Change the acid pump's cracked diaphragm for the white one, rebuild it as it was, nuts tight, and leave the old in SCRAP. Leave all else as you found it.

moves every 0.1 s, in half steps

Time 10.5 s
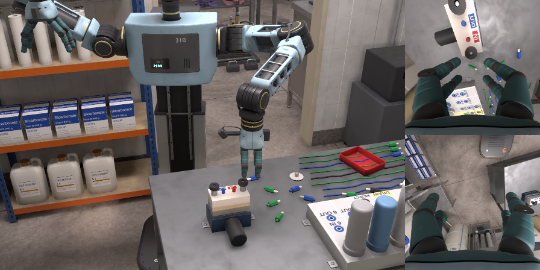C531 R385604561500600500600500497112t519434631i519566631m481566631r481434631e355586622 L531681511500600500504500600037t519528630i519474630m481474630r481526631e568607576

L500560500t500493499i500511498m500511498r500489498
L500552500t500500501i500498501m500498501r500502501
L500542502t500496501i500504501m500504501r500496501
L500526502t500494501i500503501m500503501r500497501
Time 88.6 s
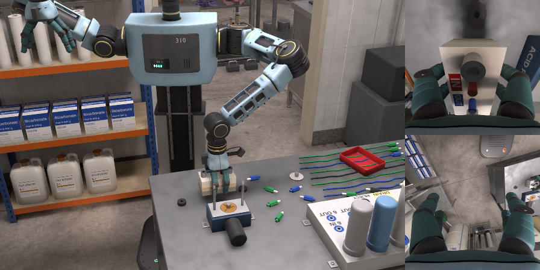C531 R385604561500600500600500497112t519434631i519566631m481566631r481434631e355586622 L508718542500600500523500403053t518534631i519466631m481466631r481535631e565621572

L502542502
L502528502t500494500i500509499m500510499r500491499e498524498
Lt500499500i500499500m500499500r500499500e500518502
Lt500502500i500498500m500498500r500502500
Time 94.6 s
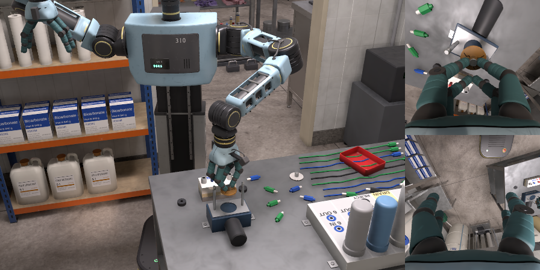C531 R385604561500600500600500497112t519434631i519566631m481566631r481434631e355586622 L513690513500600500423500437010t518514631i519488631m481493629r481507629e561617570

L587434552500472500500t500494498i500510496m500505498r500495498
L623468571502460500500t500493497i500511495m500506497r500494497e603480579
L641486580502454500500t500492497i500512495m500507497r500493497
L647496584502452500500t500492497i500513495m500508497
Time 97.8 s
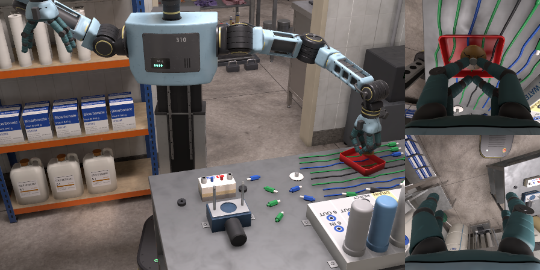C531 R386604561500600500600500497112t519434631i519566631m481566631r481434631e355586621 L637709582500600500551500414009t518514631i519488631m481493629r481507629e595638644

hold
L496498502
hold
hold
hold
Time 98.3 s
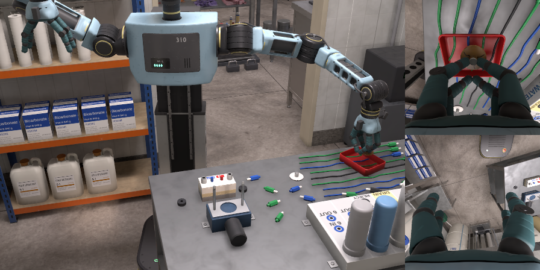C531 R386604561500600500600500497112t519434631i519566631m481566631r481434631e355586621 L636709582500600500551500414009t518514631i519488631m481493629r481507629e595638644

L500516504
L500534506
L500546506
L500546504i500507497m500502499r500498499
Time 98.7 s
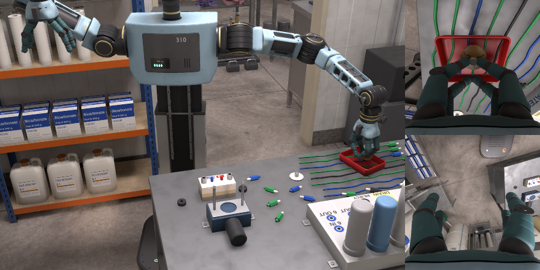C531 R386604561500600500600500497112t519434631i519566631m481566631r481434631e355586621 L636715582500600500551500414009t518514631i519488631m481493629r481507629e595638643

L500540502t500496499i500509497m500503499r500497499
L500532502i500507497
L498520502t500499500i500502500m500501500r500499500
Lt500501500i500498500m500498500r500502500
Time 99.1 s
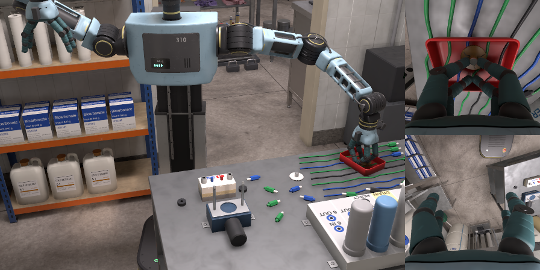C531 R386604561500600500600500497112t519434631i519566631m481566631r481434631e355586622 L637721582500600500551500414010t518515631i519488631m481493630r481507629e596638640

Lt500503500i500496500m500496500r500504500e502492498
Lt500505500i500494500m500494500r500506500
hold
hold
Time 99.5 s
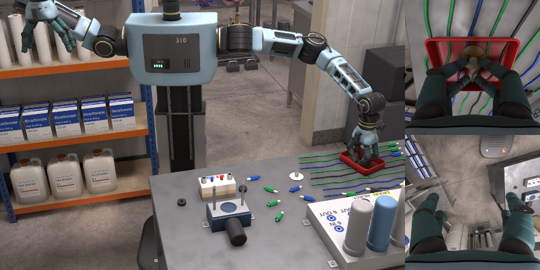C531 R386604561500600500600500497112t519434631i519566631m481566631r481434631e356586621 L636721582500600500551500414019t518519631i519484631m481488630r481512630e596637640

Lt500500499i500497500
Lt500499500i500497500
hold
Lt500499500
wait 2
L500472502t500502500i500496500m500495500r500505500
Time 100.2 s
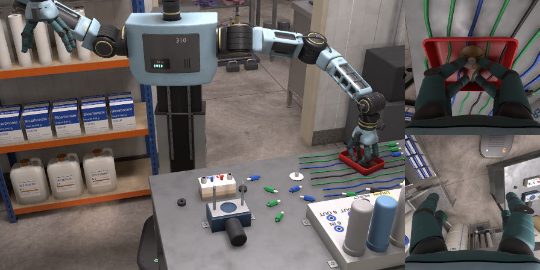C531 R386604561500600500600500497112t519434631i519566631m481566631r481434631e356586621 L636721582500600500551500414021t518518631i519481631m481487630r481513630e596637640

L492446499500502500500i500495500m500494501r500506501
L460428493500512500500t500502500i500498500m500494501r500506501
L421430484500524500500m500496501r500504501e491502541
L386450474500538498500t500501500m500497501r500503501e492502535
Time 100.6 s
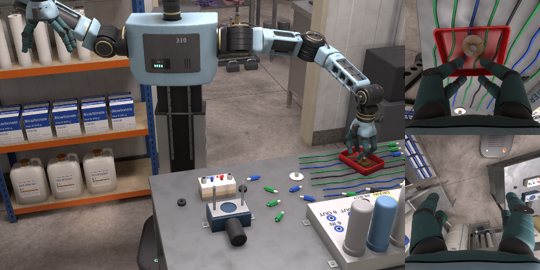C531 R386604561500600500600500497112t519434631i519566631m481566631r481434631e356586621 L631711581500600500546500411026t518520631i519478631m481481630r481519630e595636645

L362472468500546500500i500501500e492506526
L350490466500550500500e497500510
L346496465500550502500e502494496
L346498465500552502500e507488480
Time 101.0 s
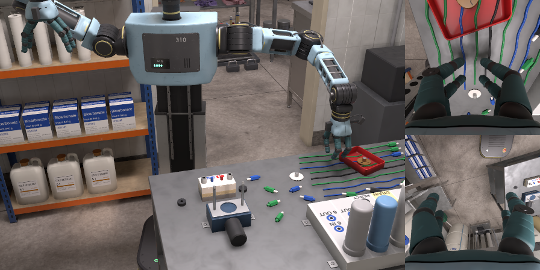C531 R386604561500600500600500497112t519434631i519566631m481566631r481434631e356586621 L608708574501600500520500402026t518521631i519479631m481479631r481520631e594636648

L346498467500552502500e513474463
L348500467500552502500e514472443
L354502470500550502500e515466431
L379510476500540504500
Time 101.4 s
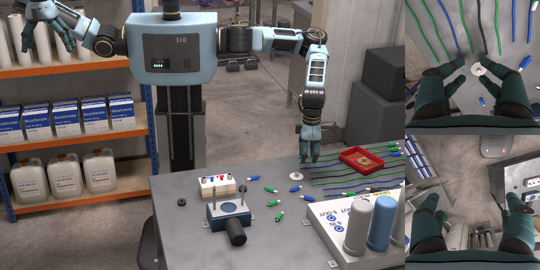C531 R386604561500600500600500497112t519434631i519566631m481566631r481434631e356586621 L583708568502600500490500400026t518521631i519479631m481479631r481521631e597632640

L413518484500528504500
L450516493500516504500
hold
hold
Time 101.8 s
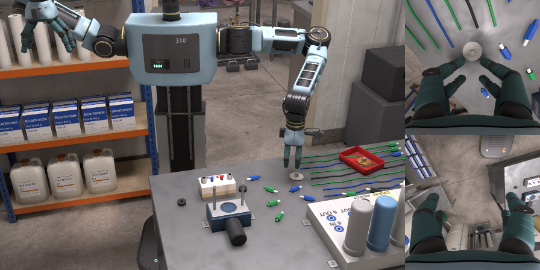C531 R385604561500600500600500497112t519434631i519566631m481566631r481434631e356586622 L572710565500600500478500403026t518521631i519479631m481479631r481521631e598629633

L498500502
hold
hold
hold
L500516502500496500500
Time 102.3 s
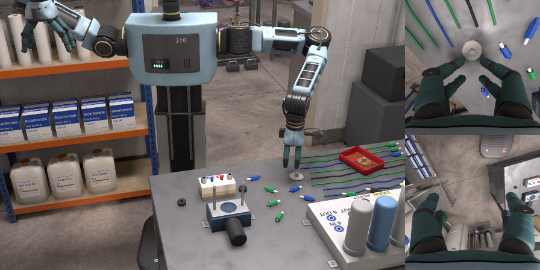C531 R386604561500600500600500497112t519434631i519566631m481566631r481434631e356586622 L571711565500600500477500403026t518521631i519479631m481479631r481521631e598629633

L502534502500492500500
L502546502
L502550502
L502542502
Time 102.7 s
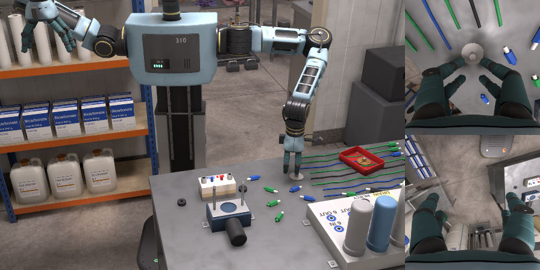C531 R386604561500600500600500497112t519434631i519566631m481566631r481434631e356586622 L572717565500600500481500402026t518521631i519479631m481479631r481521631e598629629

L500534502
hold
hold
hold
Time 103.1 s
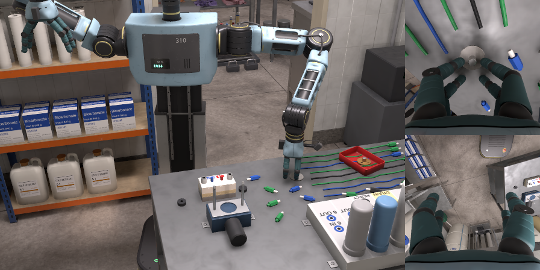C531 R386604561500600500600500497112t519434631i519566631m481566631r481434631e356586622 L572722565500600500481500402026t518521631i519479631m481479631r481521631e598629627

Lt500495500i500506500m500505500r500495500
L500500502t500490500i500511500
Li500507500m500505500r500495500
Lt500496500i500505500m500505500r500495500
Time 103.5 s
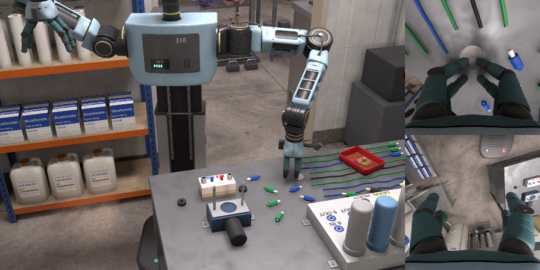C531 R385604561500600500600500497112t519434631i519566631m481566631r481434631e356586622 L572722565500600500481500402011t518513631i519486631m481484631r481516631e598629627

Lt500501500i500500499m500505500r500495500
Lt500499500i500502500m500501500r500499500
Lt500495499i500506498m500505498r500496498
Lt500492497i500511496m500509496r500492496
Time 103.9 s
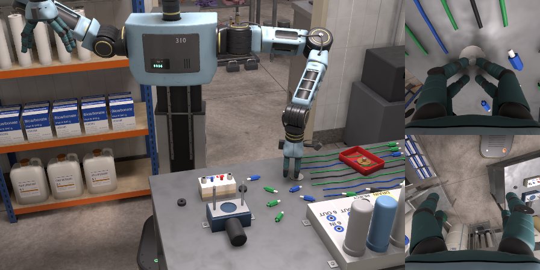C531 R385604561500600500600500497112t519434631i519566631m481566631r481434631e356586622 L572722565500600500481500402010t518513631i519486631m481488630r481512630e598629627

Lt500491496i500514494m500511495r500489495
hold
Lt500491497i500514495
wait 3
L500488502500498500500
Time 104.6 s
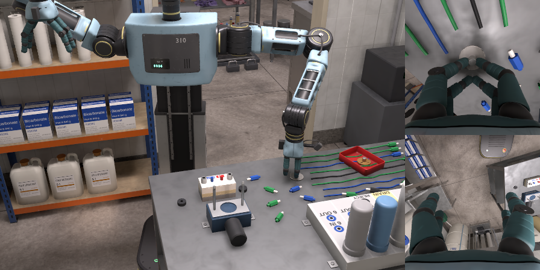C531 R386604561500600500600500497112t519434631i519566631m481566631r481434631e356586622 L572722565500600500481500402009t518512631i519487631m481494628r481507628e598629627

L500472502e503494510
L498440502
L498410502
L494376498500502500500
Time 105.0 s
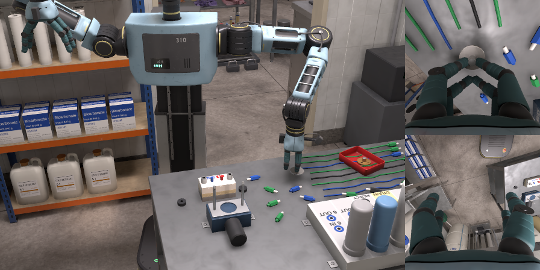C531 R386604561500600500600500497112t519434631i519566631m481566631r481434631e355586622 L572713565500600500482500402009t518512631i519487631m481494628r481507628e598628631

L485354489500506500500
L464352471500514500500
L439368452502520498500
L413402428502530500500
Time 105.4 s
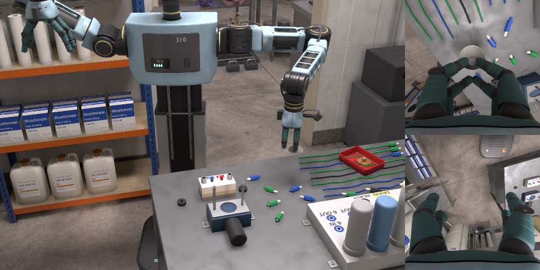C531 R386604562500600500600500497112t519434631i519566631m481566631r481434631e355586622 L567690561500600499476500403009t518512631i519487631m481494628r481507628e598627631

L394436408502536500500
L381466399500540500500
L375484397500540500500e447468344
L373494397498540500500e430472349
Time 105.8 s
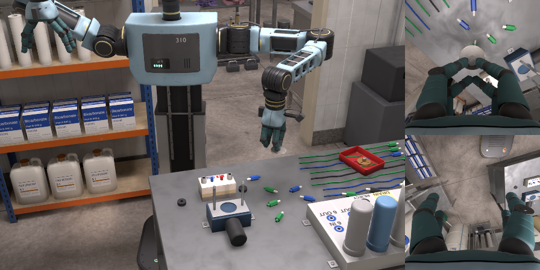C531 R386604561500600500600500497112t519434631i519566631m481566631r481434631e355586622 L548682544501600501455501411009t518512631i519487631m481494628r481507628e593622606

L373496397498542502500e417478360
L375498397498542502500e403484369
L375500395498542502500e390488380
L381502398498540502500
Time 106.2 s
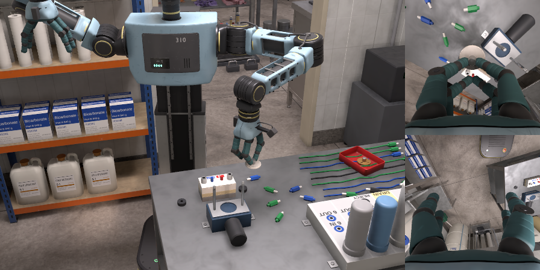C531 R385604561500600500600500497112t519434631i519566631m481566631r481434631e355586622 L527682526500600502435501424009t518512631i519487631m481494628r481507628e578618582

L392510406496536502500
L420536434496526502500
L454564463496516500500
L483586485
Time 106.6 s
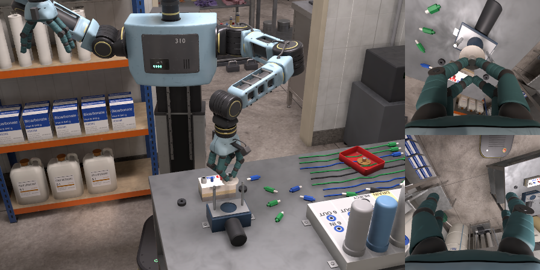C531 R385604561500600500600500497112t519434631i519566631m481566631r481434631e356586622 L512687513500600501423501436009t518512631i519487631m481494628r481507628e562621570

L498596496
L502592500
L502578502
L502550502
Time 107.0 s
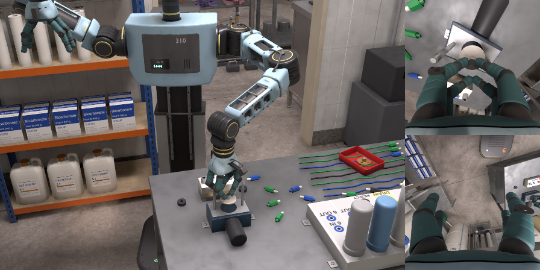C531 R385604561500600500600500497112t519434631i519566631m481566631r481434631e356586622 L512702512501600501422501437009t518512631i519487631m481494628r481507628e559627569

hold
hold
hold
hold
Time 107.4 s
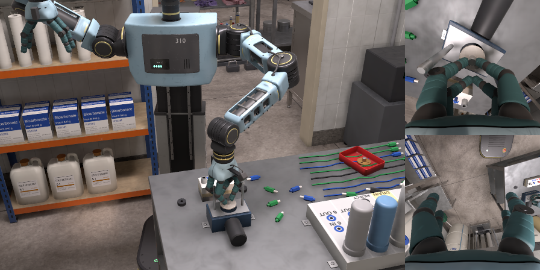C531 R385604561500600500600500497112t519434631i519566631m481566631r481434631e356586622 L512705512501600500422501437009t518512631i519487631m481494628r481507628e559629569

hold
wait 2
L504498502
hold
hold
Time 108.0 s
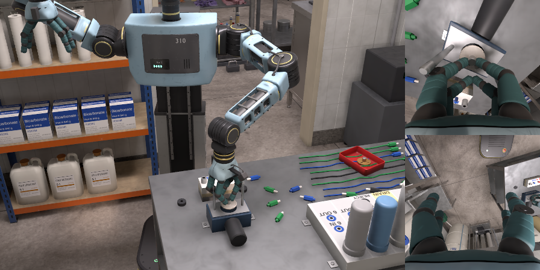C531 R385604561500600500600500497112t519434631i519566631m481566631r481434631e356586622 L512705512501600500422500437009t518512631i519487631m481494628r481507628e559629569

hold
hold
L500506502
L498514502
L498518502
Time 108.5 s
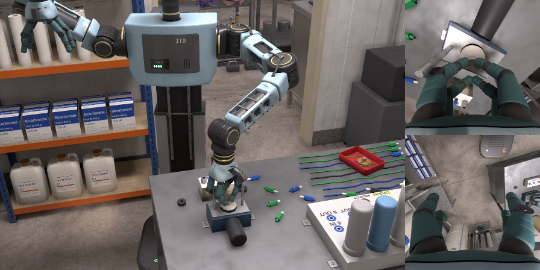C531 R385604561500600500600500497112t519434631i519566631m481566631r481434631e356586622 L512707512501600500422501437009t518512631i519487631m481494628r481507628e559629569

L500516502
L502514502
L502512502t500494498i500511496m500504499r500496499
Lt500498500i500504499m500501500r500499500
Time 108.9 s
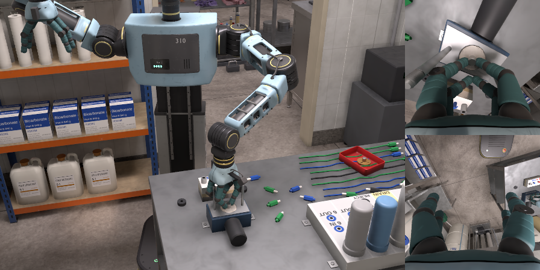C531 R385604561500600500600500497112t519434631i519566631m481566631r481434631e356586622 L512709512501600500422501437009t518512631i519487631m481494628r481507628e558631568

Lt500501500i500499500m500499500r500501500
Lt500503500i500497500m500497500r500503500
Lt500505500i500495500m500495500r500505500
Lt500508499i500493499m500491501r500508501
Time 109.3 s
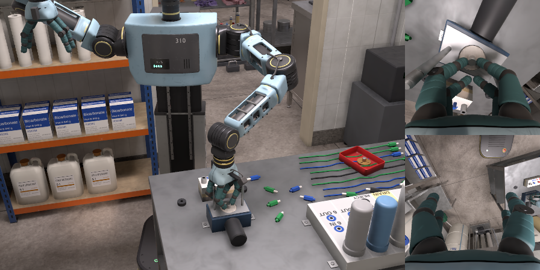C531 R385604561500600500600500497112t519434631i519566631m481566631r481434631e356586622 L512709512501600500422500437014t518515631i519484631m481490629r481510628e558631568

Lt500509500i500492500m500491502r500509502
Lt500508500i500493500m500492502r500508502
hold
Lt500501500i500496500m500497501
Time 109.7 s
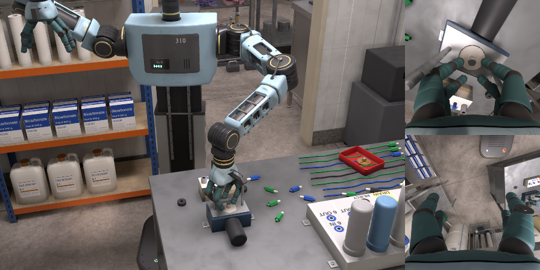C531 R385604561500600500600500497112t519434631i519566631m481566631r481434631e356586622 L512709512501600500422501437028t518522630i519477631m481482630r481518630e558631568

Li500501500m500501500r500500501
Lt500496499i500508498m500506498r500495498
Lt500493498i500514496m500511496r500490496
Lt500492498i500513496m500511496r500489496
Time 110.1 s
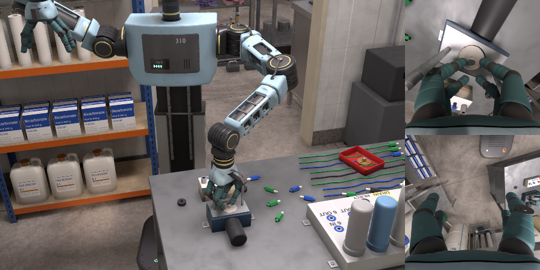C531 R385604561500600500600500497112t519434631i519566631m481566631r481434631e356586622 L512709512501600500422501437016t518518629i519485629m481488628r481512628e558631568

Lt500501501i500497502m500494502r500506502
Lt500504502
Li500491503
L500496502t500505501i500493501m500492501r500508501
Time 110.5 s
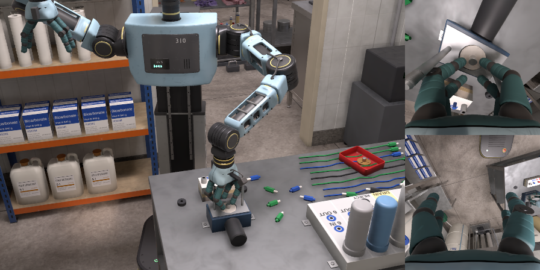C531 R385604561500600500600500497112t519434631i519566631m481566631r481434631e356586622 L512709512501600500422500437023t518519631i519481631m481481631r481518630e558631568

L502478502t500505501i500494501r500506501
L502452502m500497500
L502416502t500501500i500499500r500502500
L502390506500498500500t500505500i500495500m500494500r500506500
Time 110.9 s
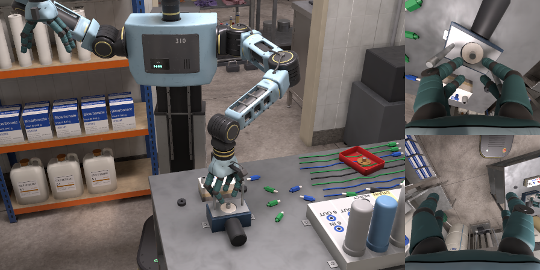C531 R385604561500600500600500497112t519434631i519566631m481566631r481434631e356586622 L512700512501600500422500437031t518523631i519476631m481478631r481523631e560628569

L499382516500486500500t500517500i500483500m500482500r500517500
L496392532500468500500t500522500i500478500m500477500r500522500
L494428556502444500500e531462520
L493464576502422500500e535474522
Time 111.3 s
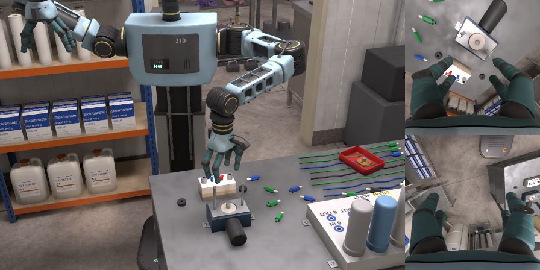C531 R385604561500600500600500497112t519434631i519566631m481566631r481434631e355586622 L511684518500600499437500422072t518544631i519457632m481457631r481543631e564620571

L490488588502410500500e536484525
L490498592502404500500e534490524
L490506593502402500500
L490516592502404500500
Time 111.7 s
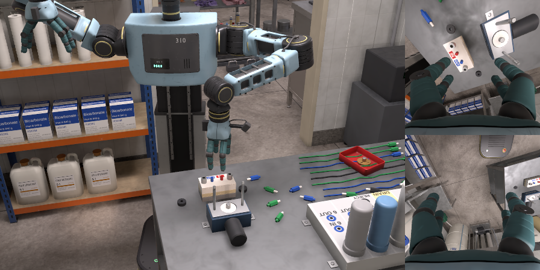C531 R385604561500600500600500497112t519434631i519566631m481566631r481434631e355586622 L509684533500600499488499401075t518546631i519454631m481454631r481545631e570617576

L491548578502420500500
L492580560502440500500
L496590536502466500500
L499576518
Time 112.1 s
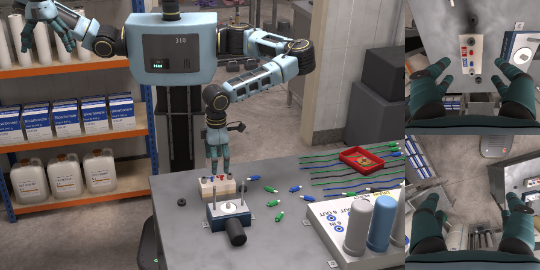C531 R385604561500600500600500497112t519434631i519566631m481566631r481434631e356586622 L507696542501600500521500402075t518546631i519454631m481454631r481545631e572621577

L501548508
L502522504500498502500
hold
hold
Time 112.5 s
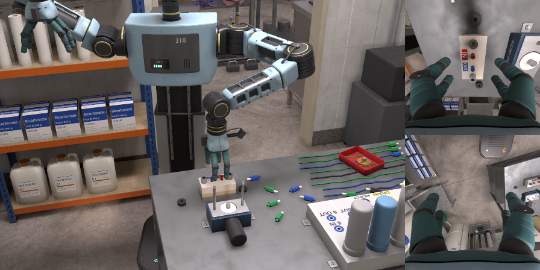C531 R385604561500600500600500497112t519434631i519566631m481566631r481434631e355586622 L507700542500600500522500403075t518546631i519454631m481454631r481545631e572624577

hold
hold
L500522500
L500544500
L500570502e485522489
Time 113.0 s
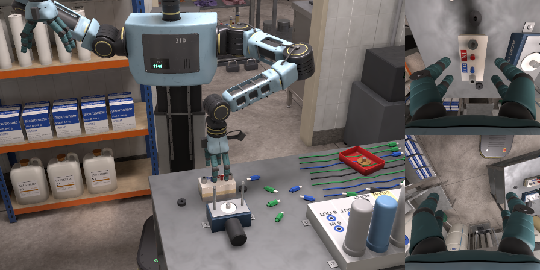C531 R385604561500600500600500497112t519434631i519566631m481566631r481434631e356586622 L507703542500600500522500403075t518546631i519454631m481454631r481545631e572625576

L500584502t500496500i500504500m500504500r500497500
L502586502i500505500m500507500r500494500
L502576502i500503500m500503500r500497500
L502558502t500495500i500507500m500508500r500492500
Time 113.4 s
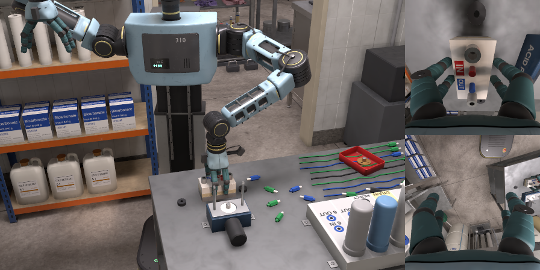C531 R385604561500600500600500497112t519434631i519566631m481566631r481434631e355586622 L507717542500600501522501403069t518542631i519458631m481459631r481542631e569631574

L502542502t500499500i500500499m500499500r500501500
L502524502t500501500r500501500
Lt500502500i500498500m500497500
hold
